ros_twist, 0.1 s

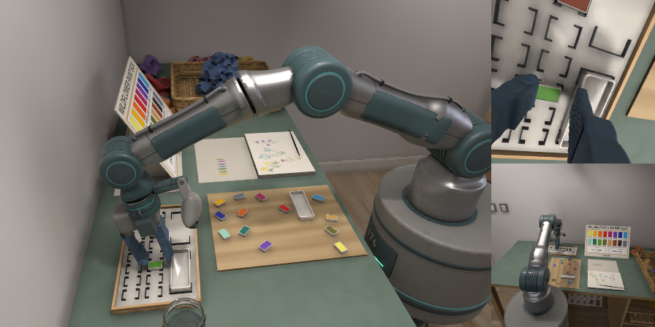R 704 35 48, -23 0 -97, -97 0 23, 37. Base. Camera 651 634 671, -16 -82 -55, -98 17 4

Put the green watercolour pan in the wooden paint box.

twist: {linear: {x: -0.176, y: -0.135, z: 0.012}, angular: {x: 0.00, y: 0.04, z: 0.83}}
gripper: {position: 0.031}
cmd_vel: {linear: {x: 0.000, y: 0.000}, angular: {z: 0.00}}
